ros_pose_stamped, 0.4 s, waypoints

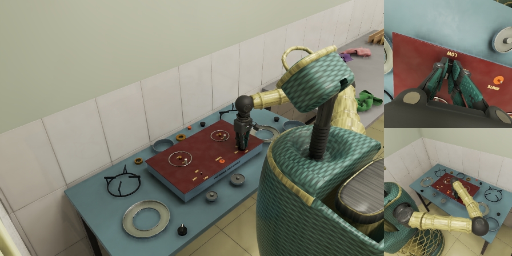R 582 -237 110, 2 0 -100, -7 100 0, 12. Base. Camera -328 695 1080, 68 -47 -56, -60 -80 -6
pose: {position: {x: 0.5819, y: -0.2373, z: 0.1102}, orientation: {x: -0.034, y: 0.999, z: 0.000, w: 0.008}}
gripper: {position: 0.0125}
base: {forward: 0.0000, left: 0.0000, turn_left: 0.000}

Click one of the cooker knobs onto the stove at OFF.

pose: {position: {x: 0.5814, y: -0.2372, z: 0.1108}, orientation: {x: -0.034, y: 0.999, z: 0.000, w: 0.007}}
gripper: {position: 0.0227}
base: {forward: 0.0000, left: 0.0000, turn_left: -0.001}
